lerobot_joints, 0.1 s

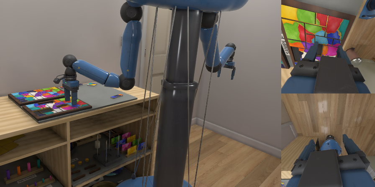R joints 52 30 84 0 -114 0, 403 -623 132, 0 0 -100, -78 -62 0, 94. L joints 78 -4 119 0 -114 -139, 144 524 59, 0 0 -100, -87 -49 0, 65. Torso joints 727. Base. Camera -1180 497 532, 92 -26 -30, -25 -97 6
{"right_j1.pos": 51.6, "right_j2.pos": 30.5, "right_j3.pos": 84.0, "right_j4.pos": 0.0, "right_j5.pos": -114.3, "right_j6.pos": -0.1, "right_grip.pos": 100, "left_j1.pos": 78.0, "left_j2.pos": -4.4, "left_j3.pos": 118.5, "left_j4.pos": -0.3, "left_j5.pos": -114.1, "left_j6.pos": -138.5, "left_grip.pos": 69, "t1.pos": 726.8, "forward.pos": 0.0, "left.pos": 0.0, "turn_left.pos": 0.0}

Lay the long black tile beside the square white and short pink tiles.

{"right_j1.pos": 51.6, "right_j2.pos": 30.5, "right_j3.pos": 84.0, "right_j4.pos": 0.0, "right_j5.pos": -114.4, "right_j6.pos": -0.1, "right_grip.pos": 100, "left_j1.pos": 68.6, "left_j2.pos": -7.5, "left_j3.pos": 122.0, "left_j4.pos": 0.0, "left_j5.pos": -114.6, "left_j6.pos": -128.2, "left_grip.pos": 41, "t1.pos": 726.8, "forward.pos": 0.1, "left.pos": 0.0, "turn_left.pos": 0.0}
